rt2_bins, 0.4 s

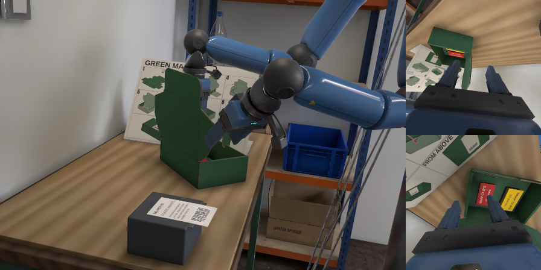R 560 -87 140, 1 4 -100, -84 54 1, 62. L 448 211 176, 47 -51 -72, 74 67 1, 61. Base. Camera 418 1073 437, 8 -95 -28, -99 -11 7

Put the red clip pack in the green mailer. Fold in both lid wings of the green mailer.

0 158 107 143 133 125 184 88 128 127 128 126 123 114 88 128 128 128
